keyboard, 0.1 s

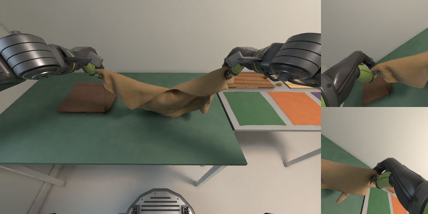R 243 251 388, 1 93 37, 1 -37 93, 3, tips 16 45 122, 21 64 125, 4 61 126, -13 57 122, -28 59 110. L -223 250 389, 0 93 37, 0 37 -93, 1, tips 18 -41 123, 22 -59 127, 4 -55 126, -13 -48 122, -28 -49 109. Base. Head 0 48. Camera 1312, 0 74 67, 100 0 0

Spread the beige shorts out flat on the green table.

R> r4 x3 L> r4 x1
